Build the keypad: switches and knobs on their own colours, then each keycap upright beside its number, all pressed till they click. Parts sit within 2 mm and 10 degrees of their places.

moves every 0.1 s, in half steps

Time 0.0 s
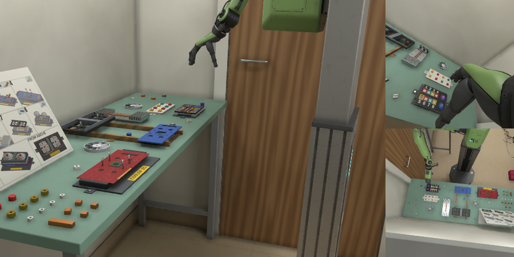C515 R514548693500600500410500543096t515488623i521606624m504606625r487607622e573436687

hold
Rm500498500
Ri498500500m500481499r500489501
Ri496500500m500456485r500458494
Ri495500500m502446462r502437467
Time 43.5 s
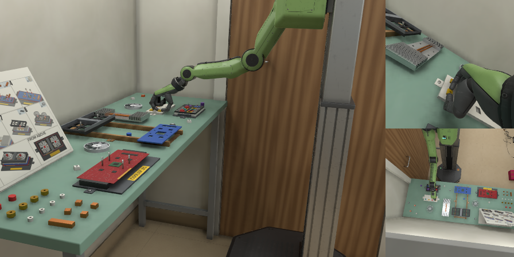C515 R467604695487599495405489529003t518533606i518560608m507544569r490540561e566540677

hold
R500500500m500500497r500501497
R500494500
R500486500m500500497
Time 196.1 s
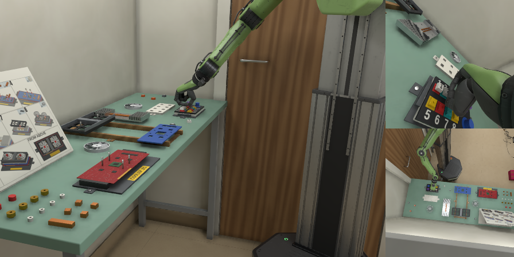C515 R495598696501598521407493537000t517541604i520553605m507543571r490540563e563498697

R500518502498500498500t501505499i501493499m500500497r500500497
R500498502492500501500t501505500m500500497
R498484500492500503500t501503500i501494500
R500478498496500503500t500497501i499503501m500500502r500500502
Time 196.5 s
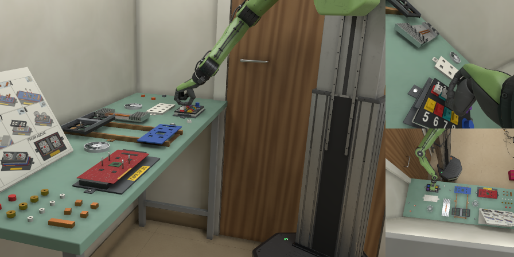C515 R494596696499599516408493538000t517540606i520551607m507543568r490540560e562494700

R502468498500498502500t500490502i498512501m499500505r500500505
R500456498504494501500t500487502i498515501m499500506r500500505
R497456496506494501500t500490501m500500502
R499466494506494501500t500495499i499505500m500500502
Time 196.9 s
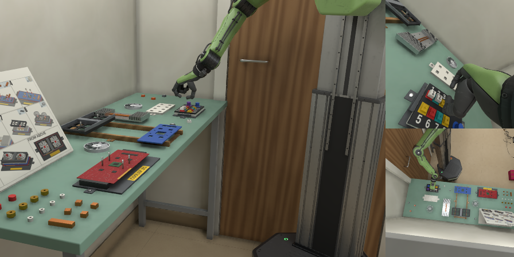C515 R494587696497598519406491534011t517528607i518566608m506543573r490540566e557485703

R501478494
R503488495502498500500
hold
hold
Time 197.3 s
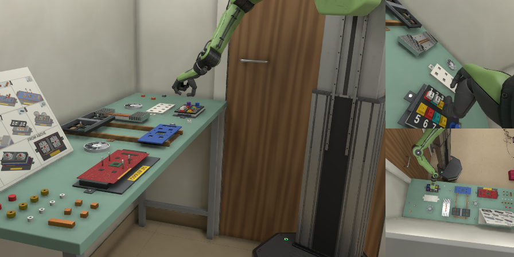C515 R494585695497598521406490532012t517527606i517567608m506543574r490540566e555480703

hold
R504498487499508504500
R509496470496518509500
R515498450492530514500
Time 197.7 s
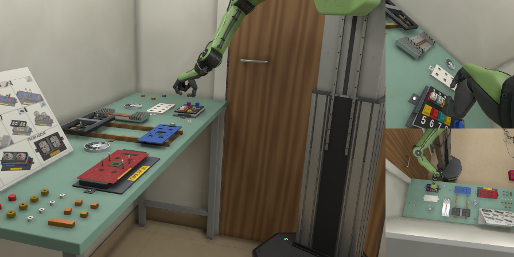C515 R495585691495598519410487541012t517527606i517567608m506543574r490540566e556482703

R519502436489542516500
R522508429486550515500
R520512429486552513500
R518518428485554509500
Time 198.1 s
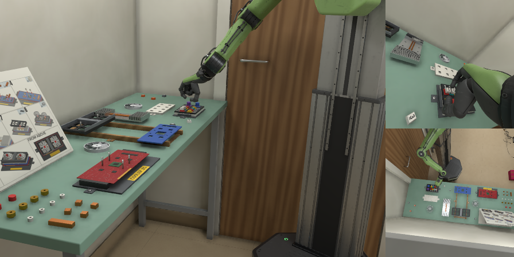C515 R499587675490599512433485573012t517527606i517567608m506543574r490540566e563498697

R518528430487554504500
R518542432488552500500
R515554438489546496500
R511556457491532494500
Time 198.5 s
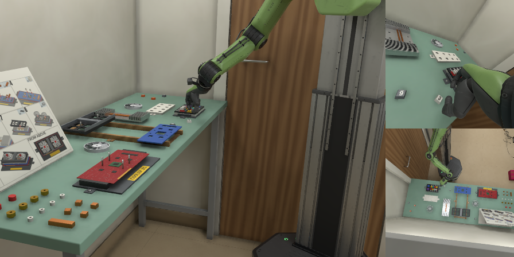C515 R503596661494600505465493593012t517527606i517567608m506543574r490540566e566517680

R505548481493516495500
R503528495497506496500
hold
R500500500
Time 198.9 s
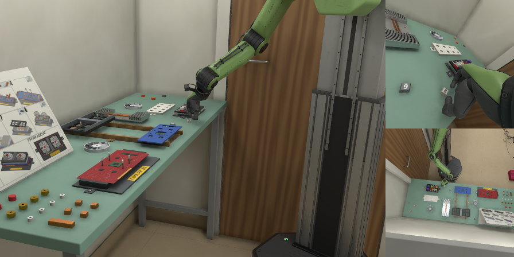C515 R504602660497600504469495595012t517527606i517567608m506543574r490540566e566521674

hold
R498500500
R491506504498498502500
R483512507
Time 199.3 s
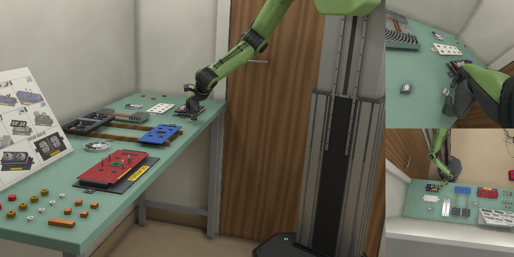C515 R503602660496600503468496595012t517527606i517567608m506543574r490540566e566521674

R487518506500500498500
R494522501501500494500
hold
R500504500
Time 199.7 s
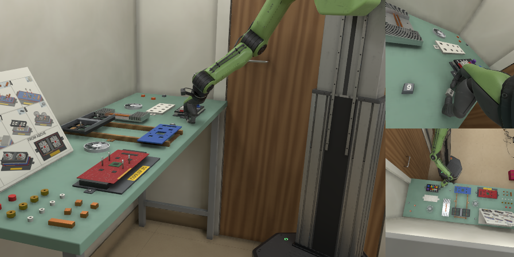C515 R501606660499600503468497595012t517527606i517567608m506543574r490540566e564522670

hold
Rt500505500i500495500
hold
Ri500495500
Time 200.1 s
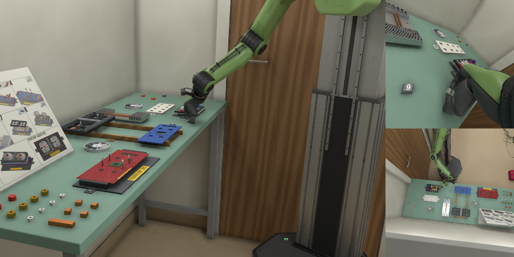C515 R501606661499600503468497595007t517531606i518563608m506543574r490540566e564522670

Ri501495500
Rt500501500i501495500
Rt500498499i500499499
Rt500501499i500498498m500500499r500500499
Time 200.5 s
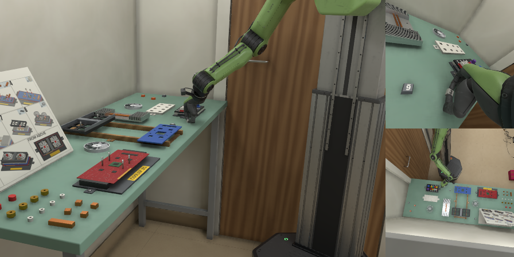C515 R501606661499600503468497595006t517531606i518560608m506543574r490540566e564522670

Rt501504498i501496497m500500497r500500497
Rt501505498
Rt501506497i501493497m500500497r500500497
R502496500m500500497r500500497
